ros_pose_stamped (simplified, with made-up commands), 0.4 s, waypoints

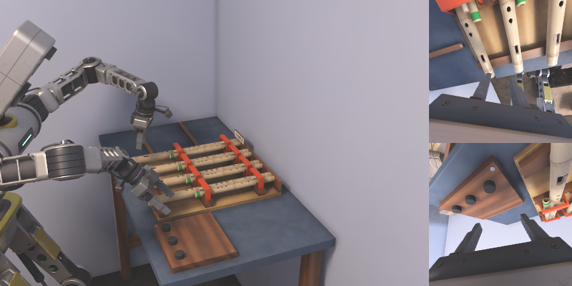R 533 -41 122, 71 -1 -71, 2 100 0, 84. L 399 305 148, -18 2 -98, -11 -99 0, 40. Base. Camera 704 -1336 988, -2 89 -45, 100 2 0
right_pose: {position: {x: 0.5329, y: -0.0405, z: 0.1219}, orientation: {x: 0.010, y: 0.923, z: -0.003, w: 0.384}}
right_gripper: {position: 0.0843}
left_pose: {position: {x: 0.3988, y: 0.3048, z: 0.1479}, orientation: {x: -0.995, y: 0.053, z: 0.088, w: 0.007}}
left_gripper: {position: 0.0400}
base: {forward: 0.0000, left: 0.0000, turn_left: 0.000}

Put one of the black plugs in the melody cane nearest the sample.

right_pose: {position: {x: 0.5339, y: -0.0382, z: 0.1206}, orientation: {x: 0.010, y: 0.924, z: -0.004, w: 0.383}}
left_pose: {position: {x: 0.3988, y: 0.3066, z: 0.1475}, orientation: {x: -0.995, y: 0.048, z: 0.088, w: 0.006}}
base: {forward: -0.0099, left: 0.0001, turn_left: -0.023}
